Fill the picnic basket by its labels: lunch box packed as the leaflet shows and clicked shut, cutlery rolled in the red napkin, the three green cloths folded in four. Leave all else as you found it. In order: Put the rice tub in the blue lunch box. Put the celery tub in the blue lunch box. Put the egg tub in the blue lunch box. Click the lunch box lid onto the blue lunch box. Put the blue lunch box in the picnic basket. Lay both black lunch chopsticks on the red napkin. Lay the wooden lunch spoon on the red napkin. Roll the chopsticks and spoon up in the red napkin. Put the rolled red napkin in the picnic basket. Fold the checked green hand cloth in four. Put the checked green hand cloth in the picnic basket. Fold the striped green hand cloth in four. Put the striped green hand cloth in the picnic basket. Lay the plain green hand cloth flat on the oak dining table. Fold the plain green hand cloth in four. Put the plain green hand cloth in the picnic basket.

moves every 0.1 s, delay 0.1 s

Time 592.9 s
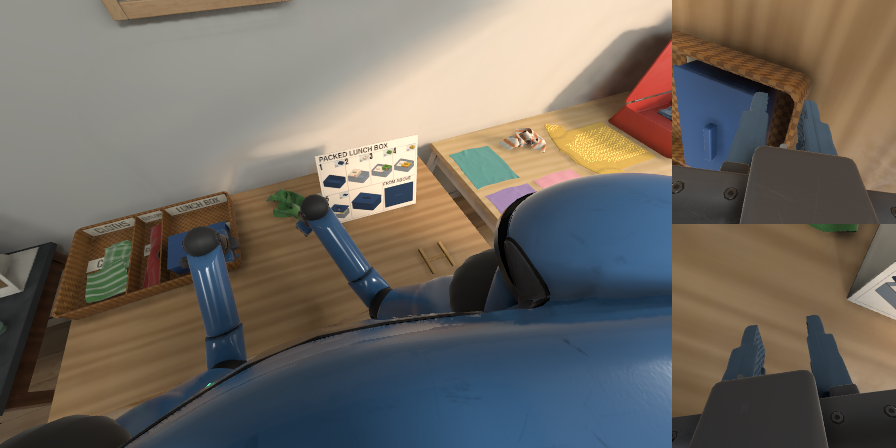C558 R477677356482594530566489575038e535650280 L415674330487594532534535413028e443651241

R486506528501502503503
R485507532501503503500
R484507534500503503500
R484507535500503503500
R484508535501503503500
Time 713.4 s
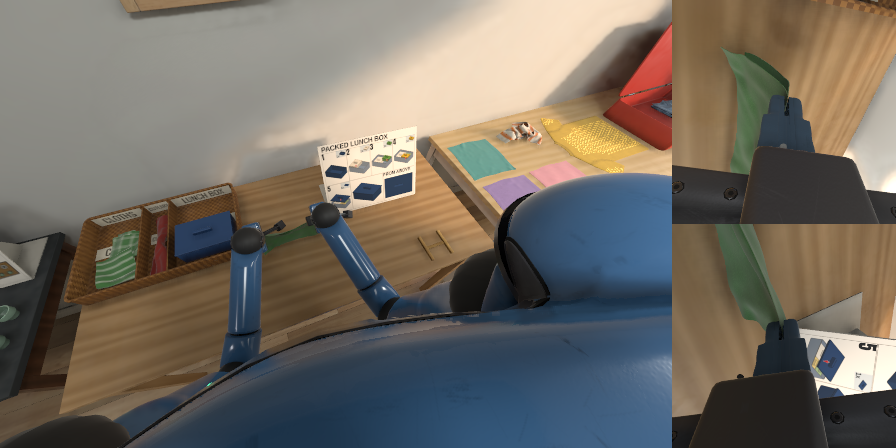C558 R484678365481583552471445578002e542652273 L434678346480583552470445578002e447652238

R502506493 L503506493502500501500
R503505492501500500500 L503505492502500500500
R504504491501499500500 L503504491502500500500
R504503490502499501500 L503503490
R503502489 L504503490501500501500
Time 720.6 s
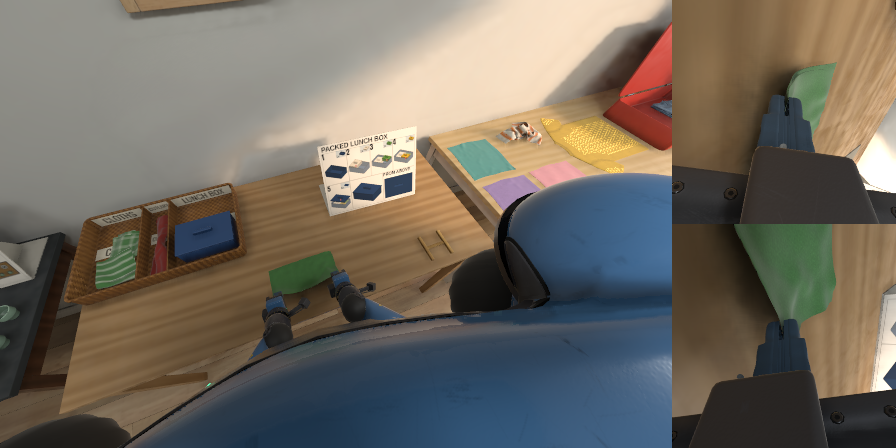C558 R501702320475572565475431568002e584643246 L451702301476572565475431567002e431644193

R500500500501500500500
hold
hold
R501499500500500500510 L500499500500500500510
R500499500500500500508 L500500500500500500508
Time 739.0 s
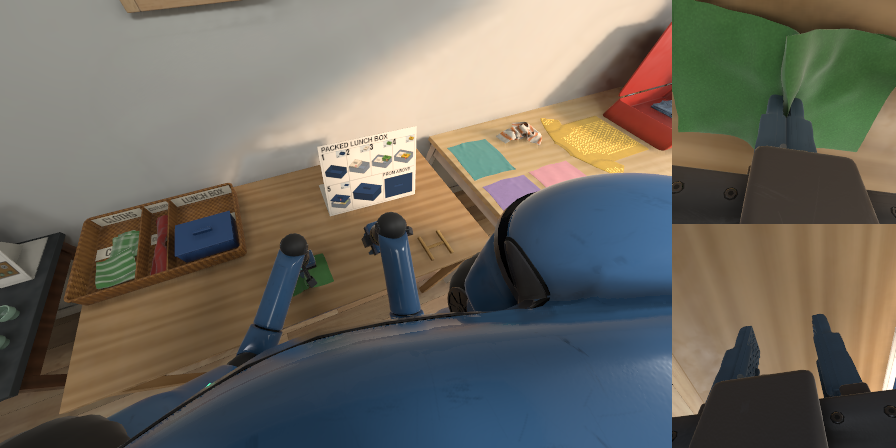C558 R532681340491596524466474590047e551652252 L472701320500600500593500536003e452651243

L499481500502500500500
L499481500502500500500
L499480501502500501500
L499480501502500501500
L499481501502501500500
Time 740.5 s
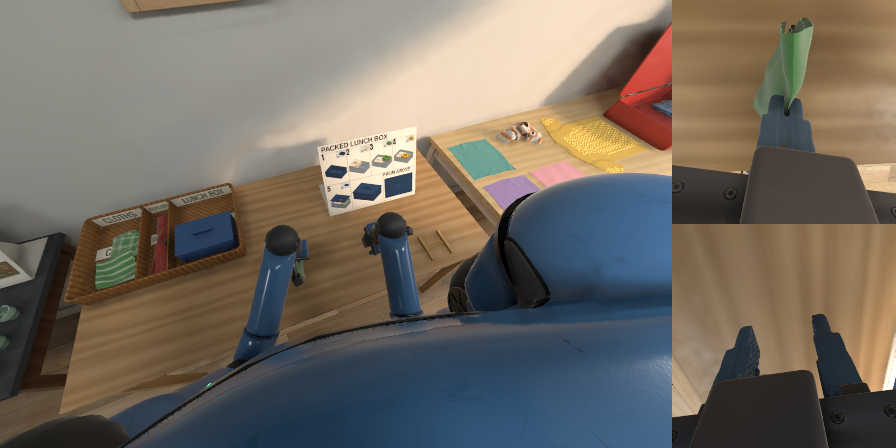C558 R532681340491597524466474590047e551652252 L469673324497597523599500512003e452651241

hold
hold
hold
hold
hold
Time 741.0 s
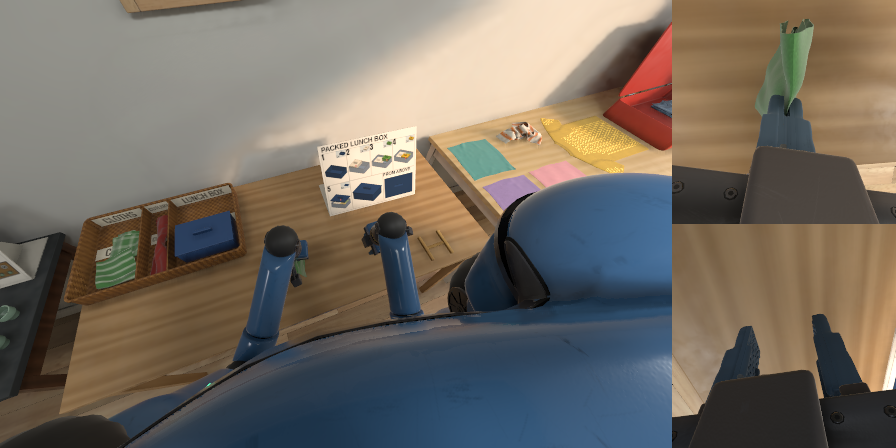C558 R532681340491597524466474590047e551652252 L469673325497597525599500511003e452651241

hold
hold
hold
hold
hold
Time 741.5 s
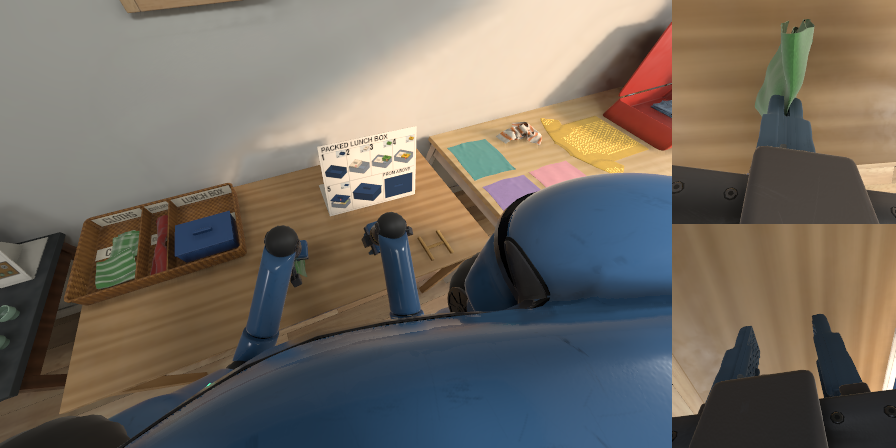C558 R532681340491597524466474590047e551652252 L469673325497597525599500511003e452651241

hold
hold
hold
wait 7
L499499500500501500500
L498499500500502501500
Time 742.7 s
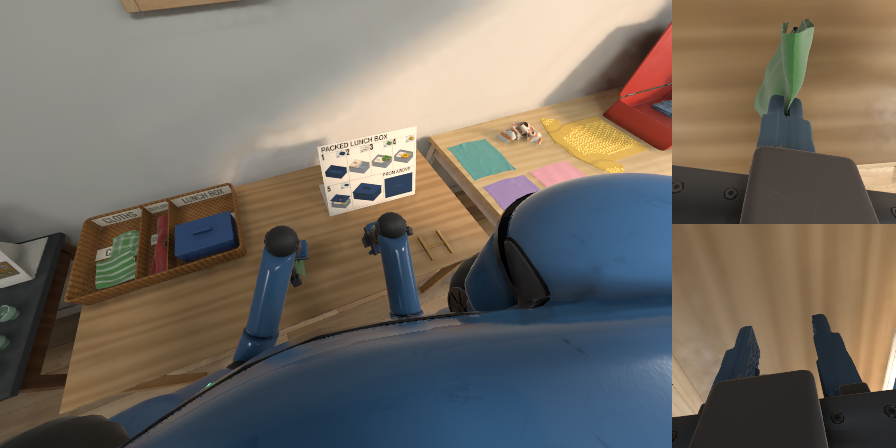C558 R532681340491597524466474590047e551652252 L469673325497597525599500510003e452651241

L496498500500503502500
L494497501500505503500
L493497501501506504500
L491496501501507504500
L490495501501509505500
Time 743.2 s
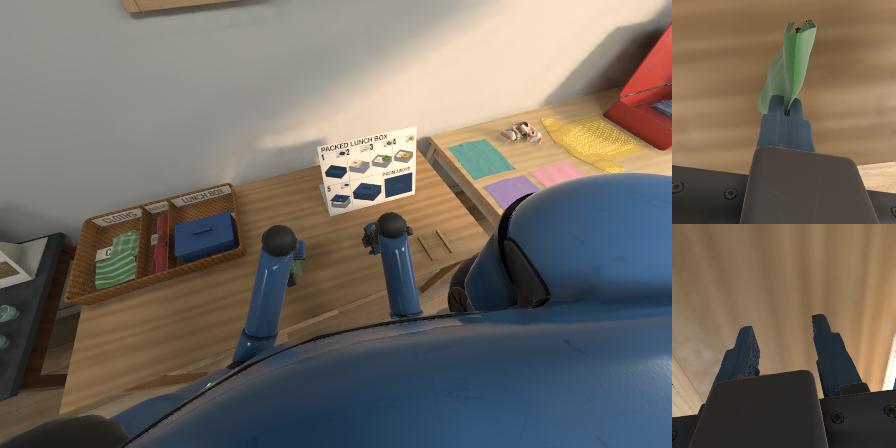C558 R532681340491597524466474590047e551652252 L466671325495596526600505502003e451651241

L488495502501511506500
L486494502501512507500
L485493502501512508500
L485493502501513508500
L484493503502514508500
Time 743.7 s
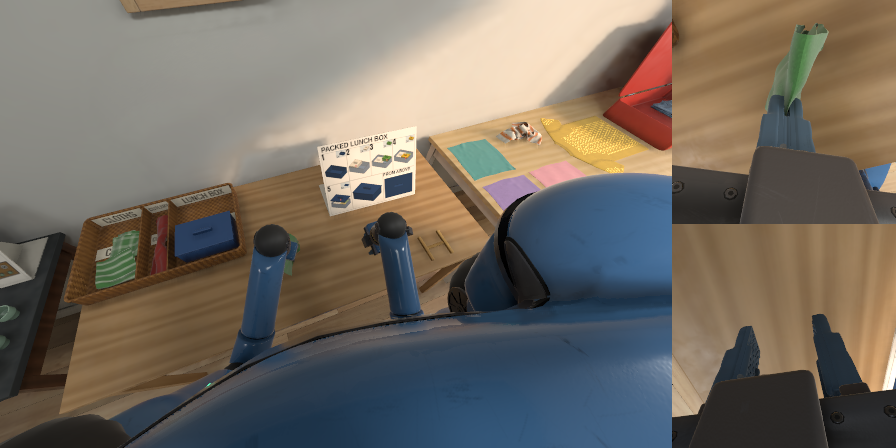C558 R532681340491597524466474590047e551652252 L458668326488595530596519477003e450651241

L483492503502515509500
L482492503502516509500
L482492503502516509500
L482492503502515510500
L482492503502515510500
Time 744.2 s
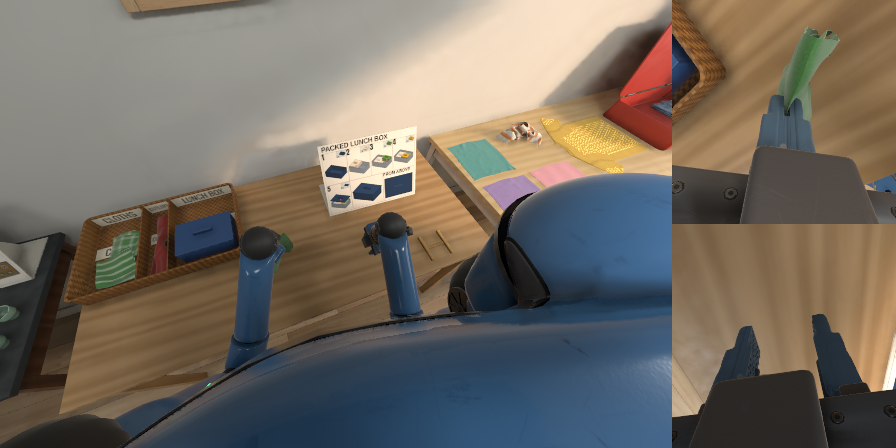C558 R532681340491597524466474590047e551652252 L448663328482591538580536452003e449652238

L483491503502515509500
L483491503502515509500
L484492503501515509500
L485493503501514508500
L486494503502513507500
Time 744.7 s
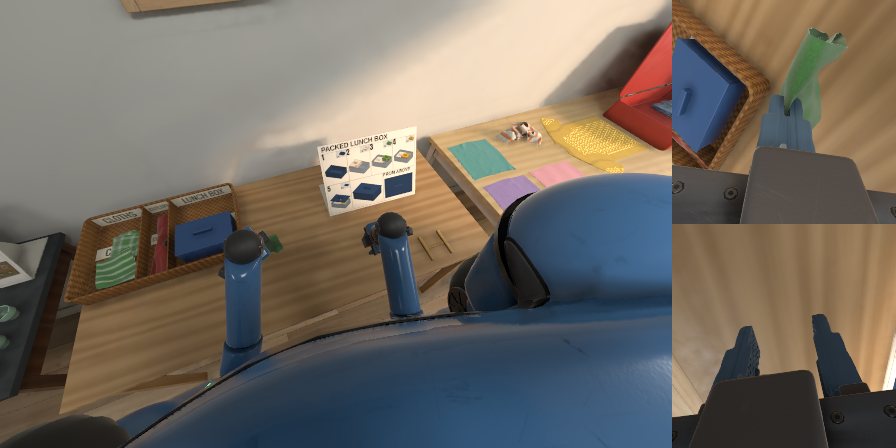C558 R532681340491596524466474590047e551652252 L439659330479586546556549433003e448652236

L487494502502512507500
L488494502501510507500
L490494502501509506500
L491495502501508505500
L493496501501507504500
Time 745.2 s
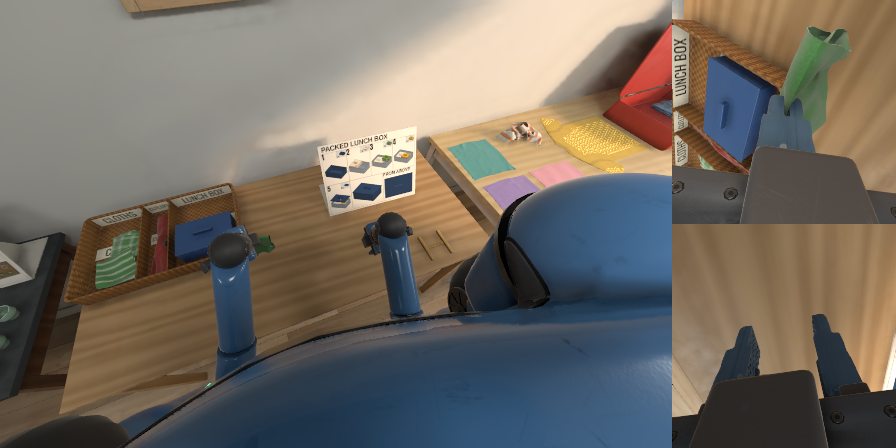C558 R532681340491596524466474590047e551652252 L433656331479583552537556426003e447652234

L494497501501505503500
L496498501500503502500
L498499500500502501500
hold
hold
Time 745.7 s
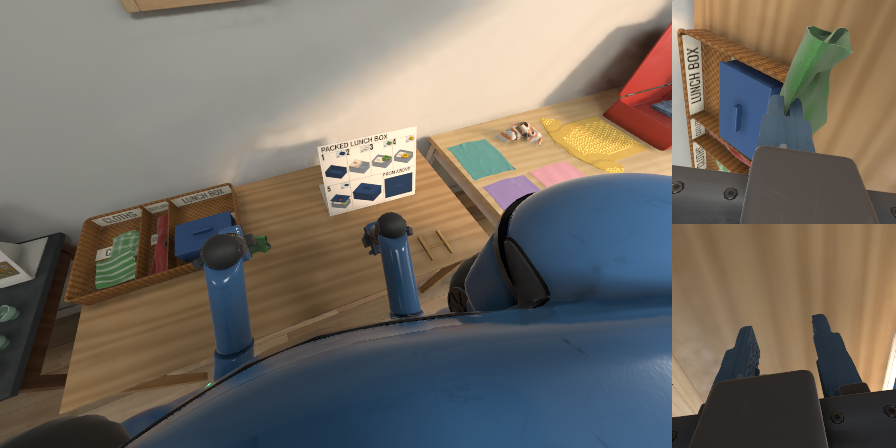C558 R532681340491597524466474590047e551652252 L431655331479582554529558424003e447652234

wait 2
B500502500
B500506500
B500512500
B500519500
B500526500
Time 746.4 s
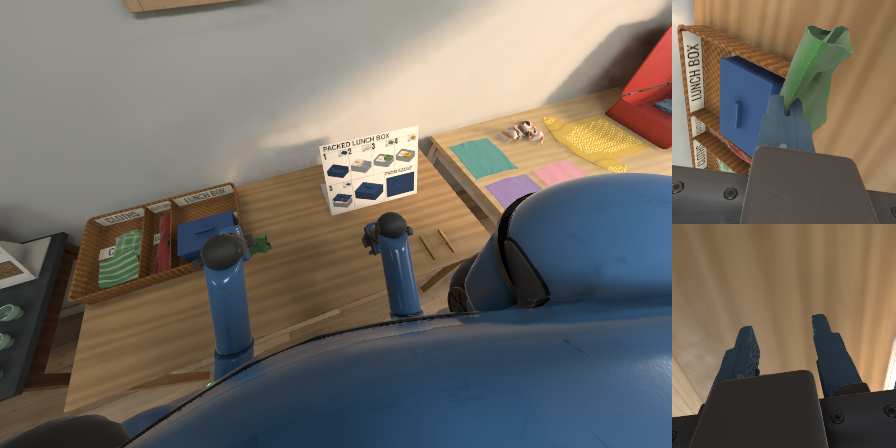C559 R531681340490597524466474590047e550652251 L430655331479582554529558424003e446652233

B500532500
B500537499
B500542499
B500546500
B500550500
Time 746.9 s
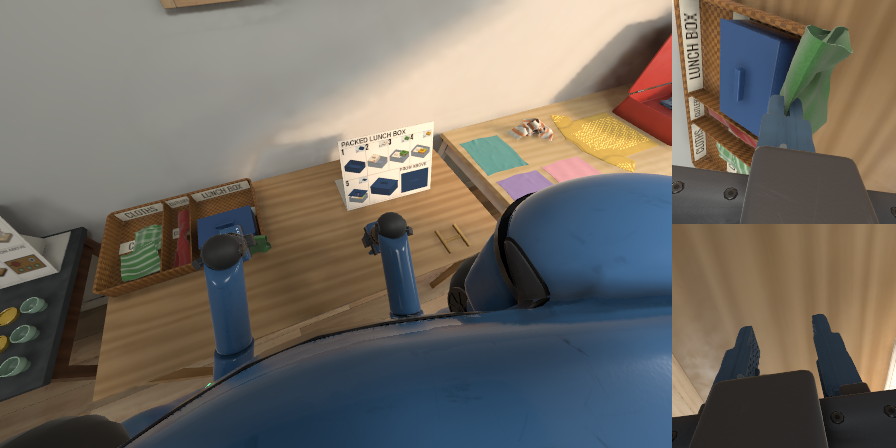C558 R532681340490596524466474590047e550652251 L430655331479582554529558424003e447652234

B500554499
B500557499
B500559500
B500560500
B500561499
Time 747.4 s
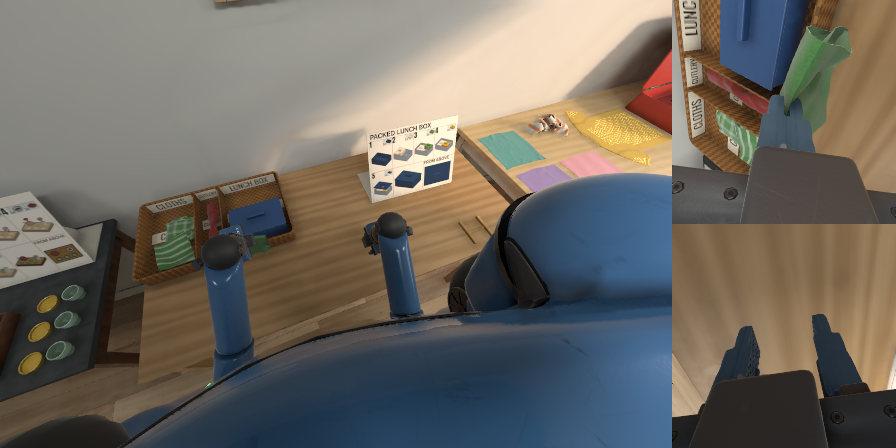C558 R532681340491596524466474590047e551652252 L431655331479582554530558424003e447652234

B500561499
B500560500
B500559500
B500557499
B500553499
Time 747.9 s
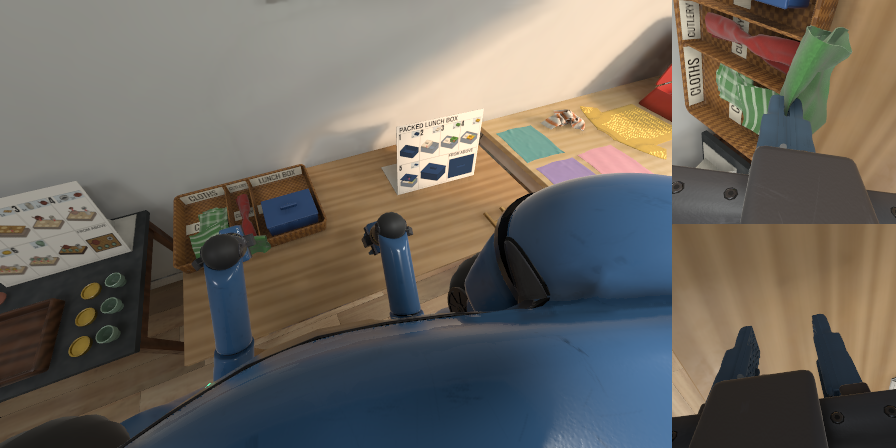C558 R532681340491597524466474590047e554652253 L431655331479582554530558424003e450652235

B500550500
B500546500
B500542499
B500536499
B500531500
